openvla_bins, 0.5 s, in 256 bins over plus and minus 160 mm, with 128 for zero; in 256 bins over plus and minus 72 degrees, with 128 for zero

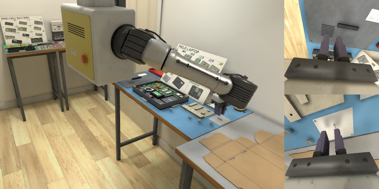R 406 90 1160, -4 90 44, 89 -17 42, 16. L -94 -213 1572, -3 90 44, 83 -22 51, 15. Base. Camera 624, 3 -90 -44

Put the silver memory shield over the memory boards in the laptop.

135 131 129 128 120 123 43 128 128 128 128 128 128 41 128 128 128
